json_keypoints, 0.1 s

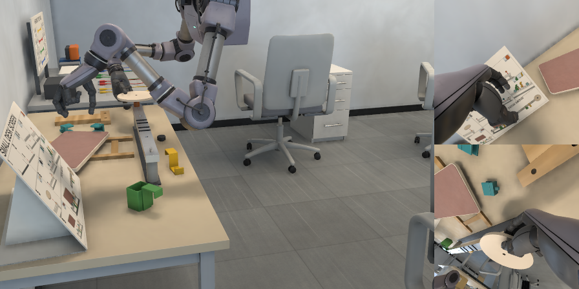R 320 -256 898, -32 95 -3, 6 -1 -100, 2, tips 15 46 123, 22 64 124, 5 63 125, -12 42 56, -28 40 51. L 469 331 992, 0 0 -100, -100 0 0, 52, tips 15 -13 124, 24 -80 125, 5 -81 126, -11 -40 66, -27 -37 60. Base. Camera 378 1628 1336, -21 -92 -34, -97 23 -1
{"right": {"points": [358.7, -369.3, 902.0, 319.3, -255.6, 909.2, 320.7, -255.9, 886.9], "thumb": [14.9, 45.9, 122.8], "index": [22.0, 63.9, 123.5], "middle": [5.0, 62.6, 124.6], "ring": [-11.7, 42.5, 56.0], "little": [-27.7, 40.0, 50.9]}, "left": {"points": [469.5, 330.4, 1111.9, 433.0, 330.7, 992.0, 505.5, 330.7, 991.9], "thumb": [14.8, -13.1, 124.4], "index": [23.5, -80.3, 125.3], "middle": [5.0, -80.8, 125.6], "ring": [-11.3, -40.1, 65.8], "little": [-27.0, -37.4, 59.6]}, "base": [0.0, 0.0, 0.000]}

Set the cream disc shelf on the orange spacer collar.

{"right": {"points": [358.7, -369.3, 896.8, 319.4, -255.7, 902.9, 320.6, -255.9, 882.9], "thumb": [18.3, 67.9, 111.8], "index": [22.1, 57.1, 121.8], "middle": [5.0, 49.8, 119.5], "ring": [-11.6, 42.5, 56.0], "little": [-27.3, 39.3, 51.7]}, "left": {"points": [469.5, 330.1, 1112.1, 432.7, 330.3, 992.2, 505.8, 330.3, 992.1], "thumb": [14.9, -12.6, 124.4], "index": [23.8, -79.9, 125.3], "middle": [5.0, -81.0, 125.5], "ring": [-11.5, -40.0, 65.1], "little": [-27.0, -37.3, 59.7]}, "base": [-0.1, 0.2, 0.000]}
